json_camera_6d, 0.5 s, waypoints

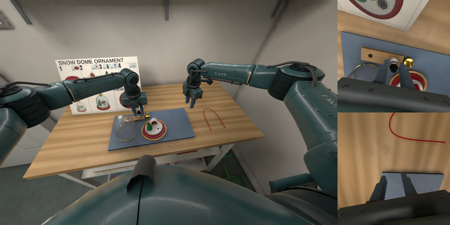R 117 -49 633, 0 67 74, 42 67 -61, 36. L -161 2 608, 0 69 73, 99 -12 11, 26. Base. Camera 506, 0 -68 -73
{"right": {"position": [0.117, -0.049, 0.633], "rotation": [0.908, -0.311, 0.282, 0.420, 0.670, -0.613], "gripper": 0.036}, "left": {"position": [-0.161, 0.002, 0.608], "rotation": [-0.165, -0.715, 0.679, 0.986, -0.119, 0.114], "gripper": 0.026}, "base": [0.000, 0.000, 0.000]}

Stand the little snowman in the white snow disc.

{"right": {"position": [0.118, -0.049, 0.633], "rotation": [0.908, -0.311, 0.282, 0.420, 0.670, -0.613], "gripper": 0.035}, "left": {"position": [-0.161, 0.002, 0.609], "rotation": [-0.173, -0.720, 0.672, 0.985, -0.127, 0.117], "gripper": 0.000}, "base": [0.000, 0.000, 0.000]}
